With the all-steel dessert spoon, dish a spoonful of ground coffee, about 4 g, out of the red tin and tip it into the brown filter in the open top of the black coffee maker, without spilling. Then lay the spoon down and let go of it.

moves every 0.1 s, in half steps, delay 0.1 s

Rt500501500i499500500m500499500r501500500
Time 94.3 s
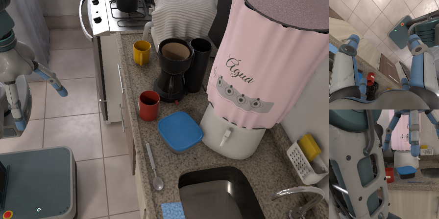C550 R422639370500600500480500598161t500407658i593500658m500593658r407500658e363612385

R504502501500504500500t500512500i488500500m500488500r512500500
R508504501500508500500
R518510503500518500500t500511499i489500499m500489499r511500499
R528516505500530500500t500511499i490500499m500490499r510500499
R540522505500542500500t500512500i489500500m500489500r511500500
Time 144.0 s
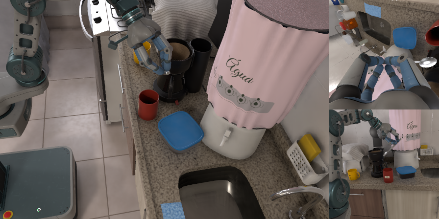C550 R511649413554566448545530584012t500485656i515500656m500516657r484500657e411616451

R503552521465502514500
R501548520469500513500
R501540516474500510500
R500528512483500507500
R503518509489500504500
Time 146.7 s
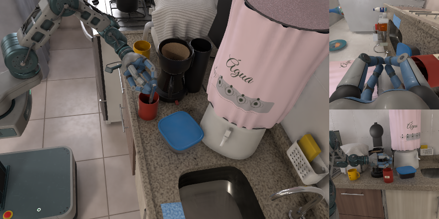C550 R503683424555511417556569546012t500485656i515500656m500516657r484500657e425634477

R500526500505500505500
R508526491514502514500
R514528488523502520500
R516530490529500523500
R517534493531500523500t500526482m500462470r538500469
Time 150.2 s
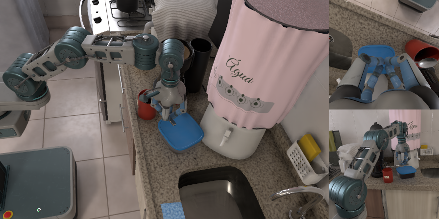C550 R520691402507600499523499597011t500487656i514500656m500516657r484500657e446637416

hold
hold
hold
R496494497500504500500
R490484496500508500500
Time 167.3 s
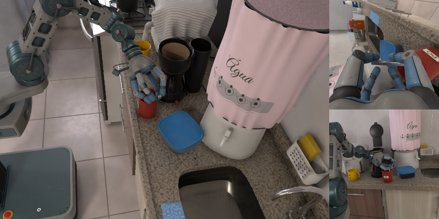C550 R508691422548549428540561568039t500471658i529500657m500529657r472500657e423624462

R502500498500502500500
R502500500
Rt500505500i495500500m500495500r505500500
hold
Rt500505500i495500500m500495500r505500500
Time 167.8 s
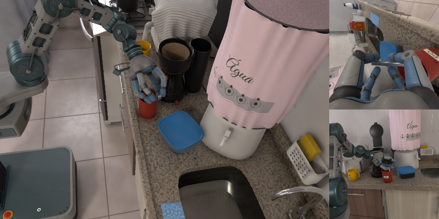C550 R509691422548549427541561568032t500475658i526500657m500526657r475500657e424624462

Rt500505500i495500500m500495500r505500500
Rt500505500i495500500m500495500r505500500
Rt500505500i495500500m500495500r505500500
Rt500502499i499500499m500499499r501500499
Rt500512494i484500491m500483491r517500491
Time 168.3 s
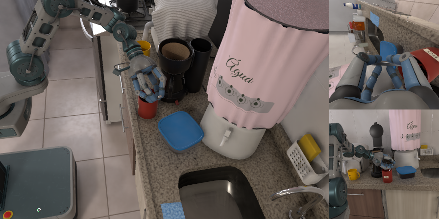C550 R509691422548549427541561568024t500479658i521500658m500522658r479500658e424624463

Rt500522487i469500480m500468480r532500480
Rt500528482i460500471m500460470r541500470
R500498498504500503500i462500472m500461472r539500471
R503494494509500506500i463500473m500462472
R508488489515500509500t500525484r538500472
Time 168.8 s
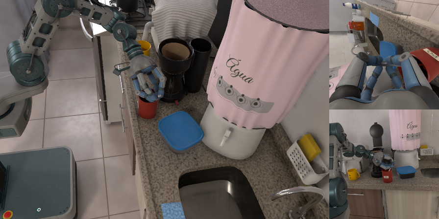C550 R509690422547552429539560570018t500482656i518500656m500519656r481500656e423624461

R512482480520500512500
R514482474524500514500
R517486470528500517500
R519492469529500519500
R522498467531500519500
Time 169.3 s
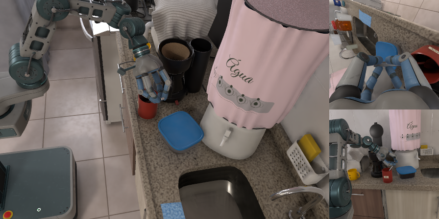C550 R512687416538572442533548581017t500483655i517500656m500519656r481500656e424621451

R519504469533500520500
R517510470535498520500
R514516474536498518500
R512518476536500518500
R511518482534500518500
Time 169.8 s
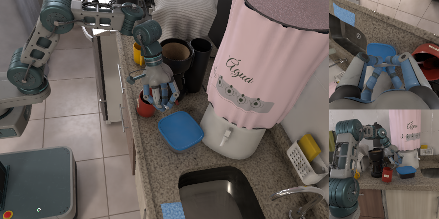C550 R516691410524591467526527593017t500483655i517500656m500519656r481500656e432624437

R511518486532498515500
R508518487528498513500
R506516487525500510500t500523486m499462472r539500471
R508514489521500510500
R508514489519500509500
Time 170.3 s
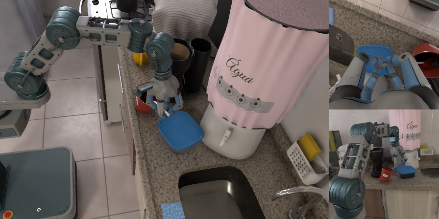C550 R518695407512599490523507597017t500483655i517500656m500519656r481500656e439629425

R508510489517500509500
R509506485515500509500
R507500485511500506500
R506492487
R503488492
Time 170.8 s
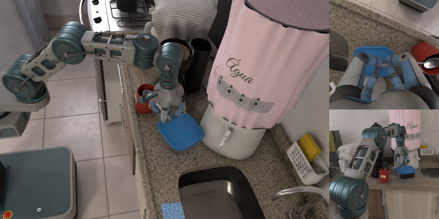C550 R520695403507600499523500597017t500483655i517500656m500519656r481500656e444634417

R502492498
hold
hold
hold
hold
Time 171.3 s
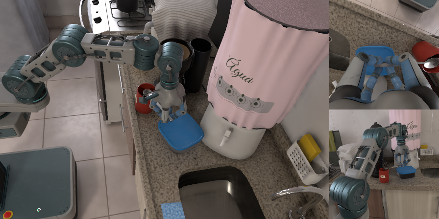C550 R520695403507600499523499597017t500483655i517500656m500519656r481500656e444634416

Rm499462471r539501470
Rm499462471r539501470
Rm499462471r539501470
Rm499462471r539501470
Rm499462471r539501470
Ri464501474m499462472r539501470
Rt500523487i464501474m498462472r539501470
Ri464501474m498462472r539501470
Ri464501474m498462472r539501470
Ri464501474m498462472r539501470
Ri464501474m498462472r539501470
Ri464501474m498462472r539501470
Ri464501474m498462472r539501470
Ri464501474m498462472r539501470
Ri464501474m498462472r539501470
Ri464501474m498462472r539501470
Ri464501474m498462471r539501470
Ri464501474m498462471r539501470
Ri464501474m498462471r539501469
Ri464501474m498462471r539501469
Ri464501474m498462471r539501469
Ri464501474m498462471r539501469
Rt499522487i464501474m498462471r539501469
Ri464501474m498462471r539501469
Rt499522487i464501474m498462471r539501469
Rt499522487i464501474m498462471r539501469
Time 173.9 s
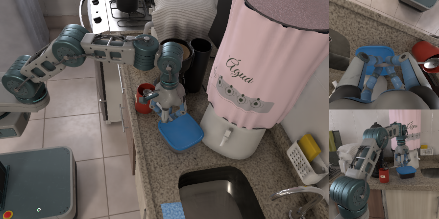C550 R520695403507600499523499597017t500483656i518500656m500519656r481500656e444634416

Rt499522487i464501474m498462471r539501469
Rt499522487i464501474m498462471r539501469
Rt499522487i464501474m498462471r540501469
Rt499522487i464501474m498462471r540501469
Rt499522487i464501474m498462471r540501469
Rt499522487i464501474m498462471r540501469
Rt499522487i464501474m498462471r540501469
Rt499522487i464501474m498462471r540501469
Rt499522487i464501474m498462471r540501469
Rt499522487i464501474m498462471r540501469
Rt499522487i464501474m497462470r540501468
Rt499522487i464501474m497462470r540501468
Ri464501475m497462471r540501469
Rt499522487i464501474m497462471r540501468
Rt499522488i464501475m497462471r540501469
Rt499522488i464501475m497462471r540501469
Ri464501474m497462470r540501468
Rt499522487i464501474m497462471r540501468
Rt499522487i464501474m497462471r540501468
Rt499522487i464501474m497462471r540501468
Rt499522487i465501474m497462470r540501468
Rt499522487i465501474m497462470r540501468
Rt499522487i465501474m497462470r540501468
Rt499522488i465501474m497462471r540501468
Rt499522488i465501474m497462471r540501468
Rt499522488i465501475m497462471r540501468
Rt499522488i465501475m497462471r540501468
Rt499522488i465501475m497462471r540501468
Rt499522488i465501475m497462471r540501468
Rt499522488i465501475m497462471r540501468
Rt499522488i465501475m497462471r540501468
Rt499522488i465501475m497462471r540501468
Rt499522488i465501475m497462471r540501468
Rt499522488i465501475m497462471r540501468
Rt499522488i465501475m497462471r540501468
Rt499522488i465501475m497462471r540501468
Rt499522488i465501475m497462471r540501468
Rt499522488i465501475m497462471r540501468
Rt499522488i465501475m497462471r540501468
Rt499522488i465501475m497462471r540501468
Rt499522488i465501475m497462471r540501468
Rt499522488i465501475m497462471r540501468
Rt499522488i465501475m497462471r540501468
Rt499522488i465501475m497462471r540501468
Rt499521488i465501475m497462471r540501468
Rt499521488i465501475m497462471r540501468
Rt499521488i465501475m497462471r540501468
Rt499521488i465501475m497462471r540501468
Rt499521488i465501475m497462471r540501467
Rt499521488i465501475m497462471r540501467
Rt499521488i465501475m497462471r540501467
Rt499521488i465501475m497462471r540501467
Rt499521488i465501475m497462471r540501467
Rt499521488i465501475m497462471r540501467
Rt499521488i465501475m497462471r540501467
Rt499521488i465501475m497462471r540501467
Rt499521488i465501475m497462471r540501467
Rt499521488i465501475m497462471r540501467
Rt499521488i465501475m497462471r540501467
Rt499521488i465501475m497462471r540501467
Rt499521488i465501475m497462471r540501467
Rt499521488i465501475m497462471r540501467
Rt499521488i465501475m497462471r540501467
Rt499521488i465501475m497462471r540501467
Rt499521488i465501475m497462471r540501467
Rt499521488i465501475m497462471r540501467
Rt499521488i465501475m496462471r541501467
Rt499521488i465501476m496462471r541501467
Rt499521488i465501476m496462471r541501467
Rt499521488i465501476m496462471r541501467
Rt499521488i465501475m496462471r541501467
Rt499521488i465501475m496462471r541501467
Rt499521488i465501476m496462471r541501467
Rt499521488i465501476m496462471r541501467
Rt499521488i465501476m496462471r541501467
Rt499521488i465501476m496462471r541501467
Rt499521488i465501476m496462471r541501467
Rt499521488i465501476m496462471r541501467
Rt499521488i465501476m496462471r541501467
Rt499521488i465501476m496462471r541501467
Rt499521488i465501476m496462471r541501467
Rt499521488i466501476m496462471r541501467
Rt499521488i466501476m496462471r541501467
Rt499521488i466501476m496462471r541501467
Rt499521488i466501476m496462471r541501467
Rt499521488i466501476m496462471r541501467
Rt499521488i466501476m496462471r541501467
Rt499521488i466501476m496462471r541501467
Rt499521488i466501476m496462471r541501467
Rt499521488i466501476m496462471r541501467
Rt499521488i466501475m496462470r541501466
Rt499521488i466501476m496462471r541501466
Rt499521488i466501476m496462471r541501466
Rt499521488i466501476m496462471r541501466
Rt499521488i466501476m496462471r541501466
Rt499521488i466501476m496462471r541501466
Rt499521488i466501476m496462471r541501466
Rt499521488i466501476m496462471r541501466
Rt499521488i466501476m496462471r541501466
Rt499521488i466501476m496462471r541501466
Rt499521488i466501476m496462471r541501466
Rt499521488i466501476m496462471r541501466
Rt499521488i466501476m496462471r541501466
Rt499521488i466501476m496462471r541501466
Rt499521488i466501476m496462471r541501466
R498496500500502500500t499521488i466501476m496462471r541501466
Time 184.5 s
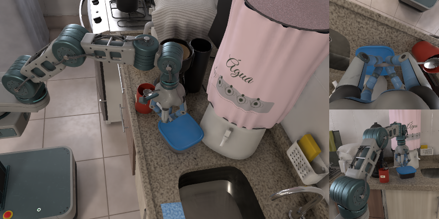C550 R520695403507600499523499597017t500482656i518500656m500518656r482500656e444634416

R496488501500504500500t499521488i466501476m496462471r541501466
R489474502500510500500t499521488i466501476m496462471r541501466
R482458501502514500500t499521488i466501476m496462471r541501466
R476446500502520500500t499521488i466501476m496462471r541501466
R470438497502524500500t499521488i466501476m496462471r541501466e477478480
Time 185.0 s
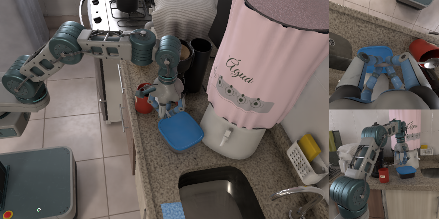C550 R516685404507600499535498594017t500482656i518500656m500518656r482500656e441631416

R468434499502528500500t499521488i466501476m496462471r541501466e472476461
R464434496502530500500t499521488i466501476m496462471r541501466e471476465
R462436498504534501500t499521488i466501476m496462471r541501466e472478485
R464438508504536501500t499521488i466501476m496462471r541501466
R469442515504536501500t499521488i466501476m496462471r541501466
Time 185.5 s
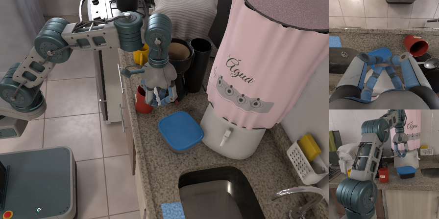C550 R508669404508600499558496581017t500482656i518500656m500518656r482500656e434625411

R473452516504536501500t499521488i466501476m496462471r541501466
R478460525502536500500t499521489i466501476m496462471r541501466
R484470536502536502500t499521489i466501476m496462471r541501466
R489478541504536501500t499521488i466501476m496462471r541501466
R492490545504534501500t499521488i466501476m496462471r541501466
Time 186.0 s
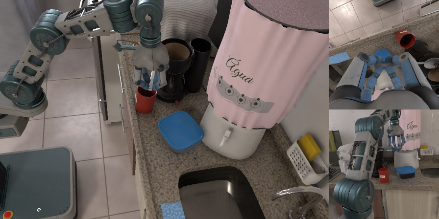C550 R503660411507600499581494558017t500482656i518500656m500518656r482500656e432623416

R495494552504534501500t499521488i466501476m496462471r541501466
R498498559504534501500t499521488i466501476m496462471r541501466
R502502561504534501500t499521488i466501476m496462471r541501466
R500502559502532500500t499521488i466501476m496462471r541501466
R503502553502530498500t499521488i466501476m496462471r541501466
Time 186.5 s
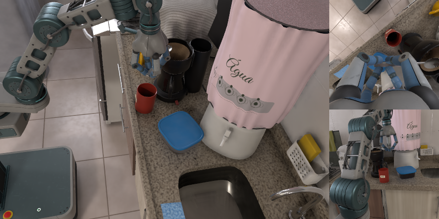C550 R502659426507600500595493530017t500482656i518500656m500518656r482500656e432623425

R509504546503522496500t499521488i466501476m496462471r541501466
R513506533503512492500t499521488i466501476m496462471r541501466
R522508516502498488500t499521488i466501476m496462471r541501466
R526508502499486484500t499521488i466501476m496462471r541501466
R532508491497478479500t499521488i466501476m496462471r541501466
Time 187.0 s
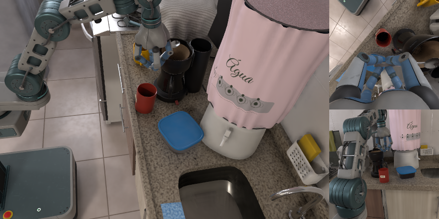C550 R507661433515599501596485524017t500482656i518500656m500518656r482500656e430622429

R535508486496472477500t499521488i466501476m496462471r541501466
R537506482494470477500t499521488i466501476m496462471r541501466
R537502486492470476500t499521488i466501476m496462471r541501466e480492509
R538500490492472476500t499521488i466501476m496462471r541501466
R536496494490472476500t499521488i466501476m496462471r541501466
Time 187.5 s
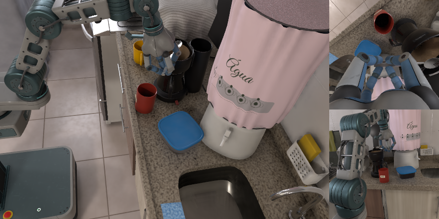C550 R517662429534594501582469548017t500482656i518500656m500518656r482500656e425619428

R536494492488474474500t499521488i466501476m496462471r541501465
R534492493488474474500t499521488i466501476m496462471r541501465
R531490497488476474500t499521488i466501476m496462471r541501466
R527492496488480472500t499521488i466501476m496462471r541501466
R520492499489484468500t499521488i466501476m496462471r541501466
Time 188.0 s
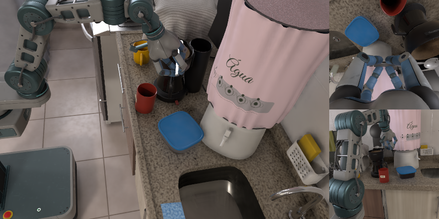C550 R526661428554584502561459568017t500482656i518500656m500518656r482500656e420617429

R511490498491488468500t499521488i466501476m496462471r541501466
R501488494491492470500t499521488i466501476m496462471r541501466
R490484488490496474500t499521488i466501476m496462471r541501466
R478474484485498483500t499521488i466501476m496462471r541501466
R470462475481500495500t499521488i466501476m496462471r541501466
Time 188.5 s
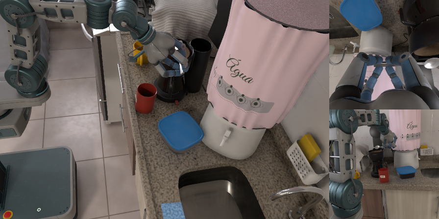C550 R525655425573568497545455577017t500482656i518500656m500518656r482500656e407613431

R463452467473500506500t499521488i466501476m496462471r541501466
R459446465470500511500t499521488i466501476m495462471r541501466
R457446466467500515500t499521488i466501476m495462471r541501466
R459452467465500516500t499521488i466501476m495462471r541501466
R464464472465500516500t499521488i466501476m495462471r541501466
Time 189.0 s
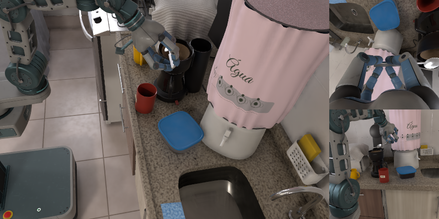C550 R516643416567572480547480586017t500482656i518500656m500518656r482500656e403613436

R468480483467500517500t499521488i466501476m495462471r541501466
R475500492464502518500t499521488i466501476m495462471r541501466
R482516501464502518500t499521488i466501476m495462471r541501466
R490532511464502518500t499521488i466501476m495462471r541501466
R495542515465502516500t499521488i466501476m495462471r541501466
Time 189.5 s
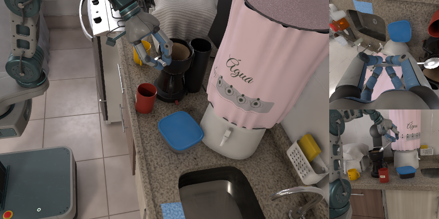C550 R510643414556571459547514587017t500482656i518500656m500518656r482500656e409615447

R501548520465500516500t499521488i466501476m495462471r541501466
R502550527465500516500t499521488i466501476m495462471r541501466
R504550527465500516500t499521488i466501476m495462471r541501466
R506550527465500516500t499521488i466501476m495462471r541501466
R504546525469502513500t499521488i466501476m495462471r541501466
